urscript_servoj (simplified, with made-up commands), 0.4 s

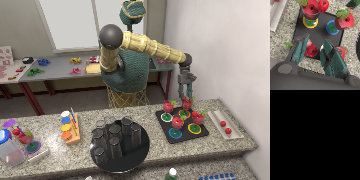R joints 137 18 59 116 -76 -69 109, 640 35 1300, 36 -15 -92, -38 -93 1, 41. Torso joints 809. Base. Camera 1094 -667 1954, -66 44 -61, 57 82 -2
servoj([2.3881, 0.3055, 1.0286, 2.0313, -1.3272, -1.2010, 1.9019])
rq_move(163)
set_torso([0.809])
set_base([0.000, 0.000, 0.0000])

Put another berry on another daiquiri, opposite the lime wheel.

servoj([2.3948, 0.3114, 1.0333, 2.0184, -1.3150, -1.2119, 1.8822])
set_base([0.000, 0.000, -0.0003])
